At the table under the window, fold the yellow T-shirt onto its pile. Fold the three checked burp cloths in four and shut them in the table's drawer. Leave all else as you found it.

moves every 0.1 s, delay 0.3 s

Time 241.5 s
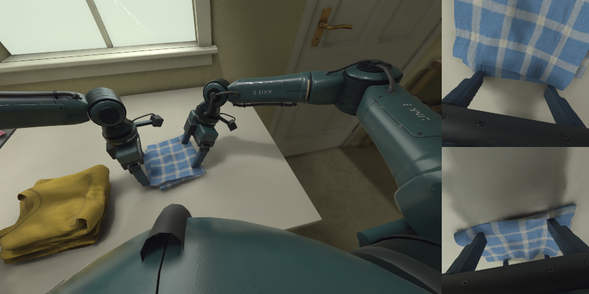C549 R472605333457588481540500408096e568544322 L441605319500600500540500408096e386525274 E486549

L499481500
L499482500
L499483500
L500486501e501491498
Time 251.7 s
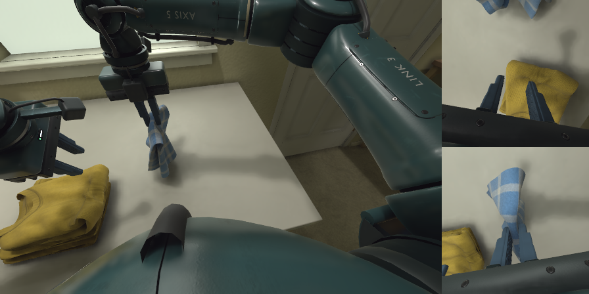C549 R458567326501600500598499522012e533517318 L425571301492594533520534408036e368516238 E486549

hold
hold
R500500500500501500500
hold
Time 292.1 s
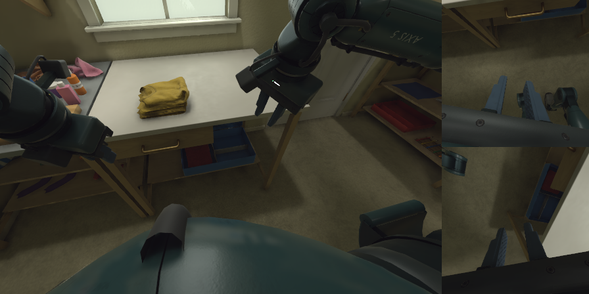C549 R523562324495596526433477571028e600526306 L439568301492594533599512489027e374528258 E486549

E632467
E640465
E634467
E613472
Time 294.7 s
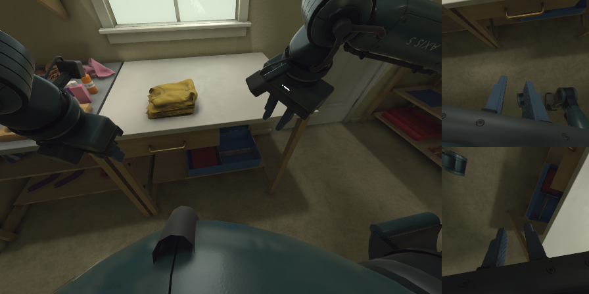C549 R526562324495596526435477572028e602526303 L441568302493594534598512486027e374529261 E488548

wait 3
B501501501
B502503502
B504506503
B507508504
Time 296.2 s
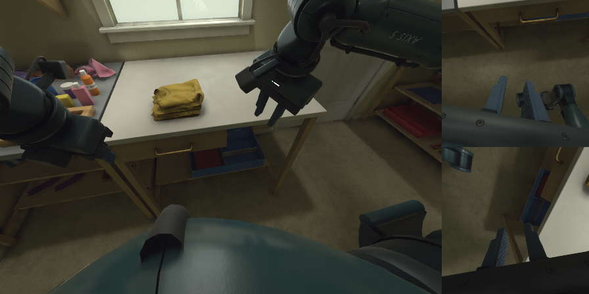C549 R523562325494596526433477570028e601526305 L439568301492594533599512489027e375528258 E486548

B524529515
B525531516
B527532516
B528534517
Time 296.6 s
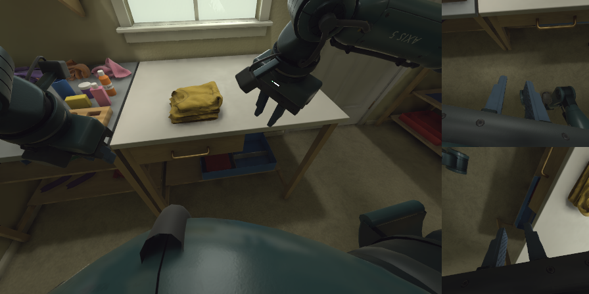C549 R523562324494596526433477570028e602526305 L439568301492594533599512489027e375528257 E486548

B530536518
B531537519
B532538519
B532539520
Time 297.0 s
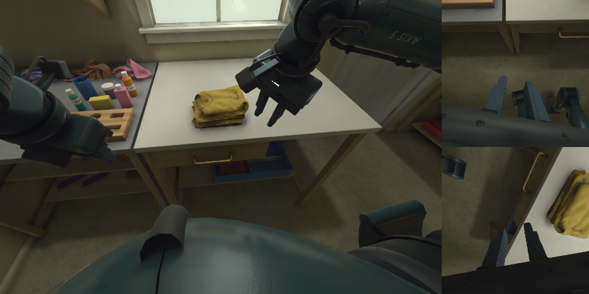C549 R523562324494596526433477570028e603526304 L439568301492594533599512489027e376528257 E486548

B532540520
B533540521
B534541521
B535542521
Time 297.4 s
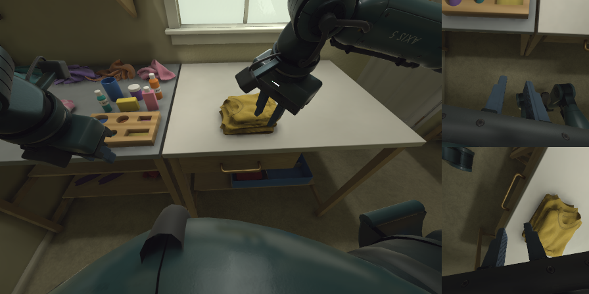C549 R523562324494596526433477570028e603526304 L439568301492594533599512489027e376528257 E486548

B535542521
B534542521
B534542522
R500500500 B534542522
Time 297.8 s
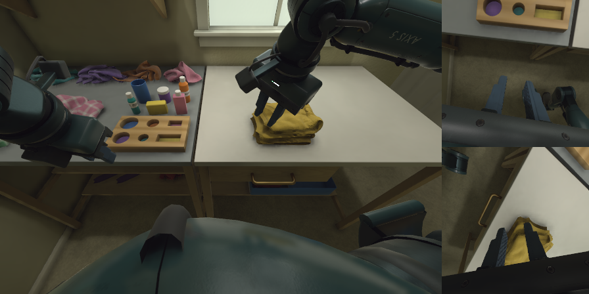C549 R523562324495596526433477570028e600526306 L439568301492594533599512489027e374528258 E486548

B534541521
B534541520
B533540520
B532539520
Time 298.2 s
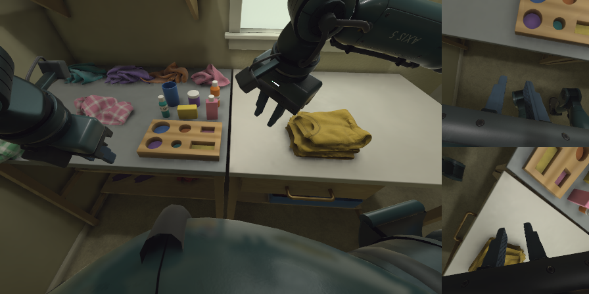C549 R523562324495596526433477570028e600526306 L439568301492594533599512489027e374528258 E486548

B531538520
B531537519
B530535518
B528533517
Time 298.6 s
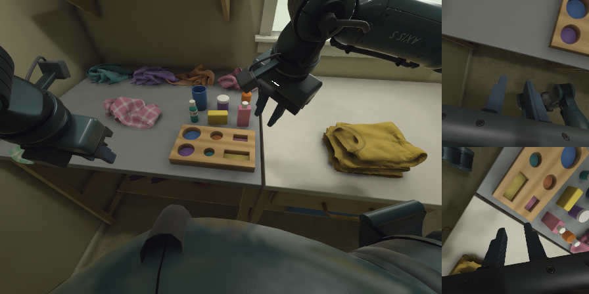C549 R523562325494596526433477570028e603526304 L439568301492594533599512489027e376528257 E486548

B526532516
B525531516
B524529515
B523527514
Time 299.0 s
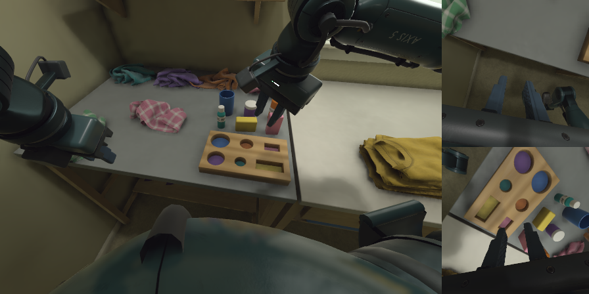C549 R523562325494596526433477570028e602526305 L439568301492594533599512489027e376528257 E486548

B521525512
B519522511
B517520510
B515518509
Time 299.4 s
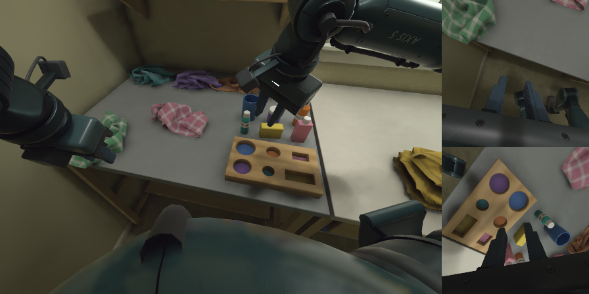C549 R523562325494596526433477570028e602526305 L439568301492594533599512489027e375528257 E486548

B513516508
B511513507
B509510506
B507508504
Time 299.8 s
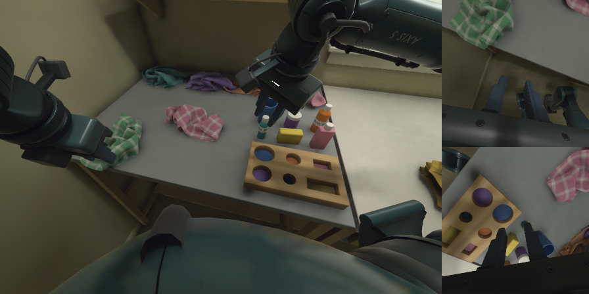C549 R523562325495596526433477570028e601526305 L439568301492594533599512489027e375528257 E486548

B504506503
hold
hold
hold
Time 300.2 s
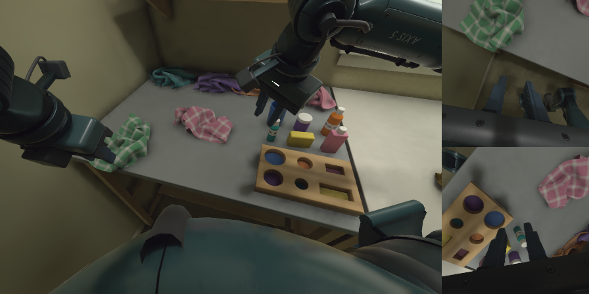C549 R523562325494596526433477570028e600526306 L439568301492594533599512489027e374528257 E486548

hold
hold
R495501503500497498500
R490503506500493496500
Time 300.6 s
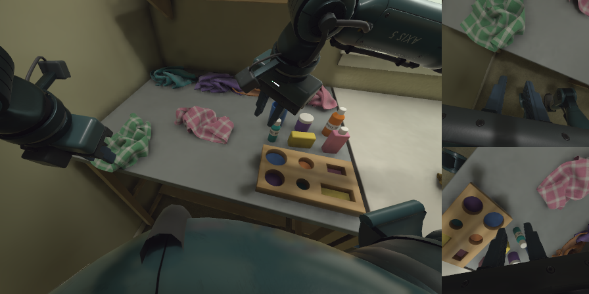C549 R523562325494596526433477570028e600526306 L439568301492594533599512489027e373528258 E486548

R484506510501489493500
R480507512501487492500
R479507513501485491500
R480508512501485491500
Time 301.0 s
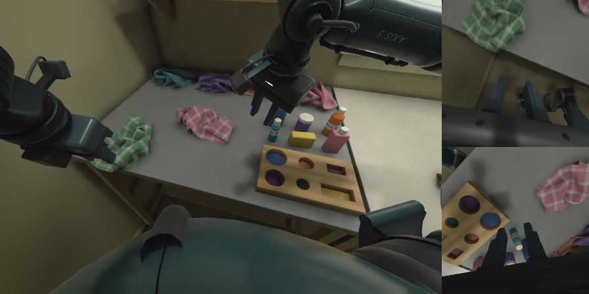C549 R520563326497597526427480566028e597526308 L439568301492594533599512489027e373528258 E486548

R481508512501485491500
R481509512501486491500
R482509512501486491500
R483509512501485492500
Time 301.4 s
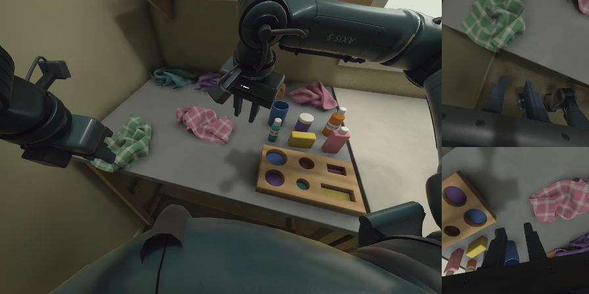C549 R512566332504596527413490548028e586526315 L439568301492594533599512489027e373528258 E486548

R484509511501485492500
R485510511501485491500
R486510510501485491500
R487510510501486491500
